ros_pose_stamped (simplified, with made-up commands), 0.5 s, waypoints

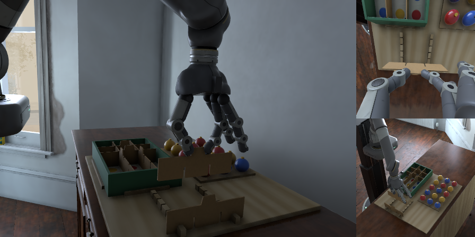R 535 -328 1124, 0 -1 -100, 100 2 0, 25, tips 0 -25 176, 30 108 170, 0 23 178, -30 99 174. Base. Camera 261 -821 1277, 40 90 -17, 91 -40 5
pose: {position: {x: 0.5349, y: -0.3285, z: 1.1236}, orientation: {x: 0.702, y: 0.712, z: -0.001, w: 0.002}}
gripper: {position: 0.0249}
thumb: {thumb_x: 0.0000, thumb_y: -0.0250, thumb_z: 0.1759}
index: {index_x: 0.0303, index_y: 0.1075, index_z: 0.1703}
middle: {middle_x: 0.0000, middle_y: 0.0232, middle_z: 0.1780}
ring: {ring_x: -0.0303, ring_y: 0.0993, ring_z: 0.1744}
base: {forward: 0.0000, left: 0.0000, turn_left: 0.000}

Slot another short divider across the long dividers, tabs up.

pose: {position: {x: 0.5229, y: -0.2879, z: 1.1233}, orientation: {x: 0.702, y: 0.712, z: 0.005, w: 0.006}}
gripper: {position: 0.0104}
thumb: {thumb_x: 0.0000, thumb_y: -0.0171, thumb_z: 0.1735}
index: {index_x: 0.0303, index_y: 0.1045, index_z: 0.1718}
middle: {middle_x: 0.0000, middle_y: 0.0098, middle_z: 0.1735}
ring: {ring_x: -0.0303, ring_y: 0.0942, ring_z: 0.1762}
base: {forward: 0.0002, left: 0.0000, turn_left: 0.000}
